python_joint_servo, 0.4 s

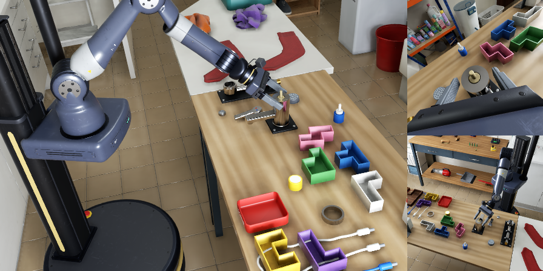R joints -22 56 80 -102 22 -60, 699 177 907, 79 -6 -61, -8 -100 0, 79. Torso joints 519. Camera 778 -1106 1750, -22 77 -60, 98 19 -10
arm.servo_j([-0.390, 0.973, 1.388, -1.783, 0.376, -1.045])
arm.gripper.move(0.079)
torso.move(0.519)

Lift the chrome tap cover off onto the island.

arm.servo_j([-0.390, 0.985, 1.386, -1.809, 0.379, -1.017])
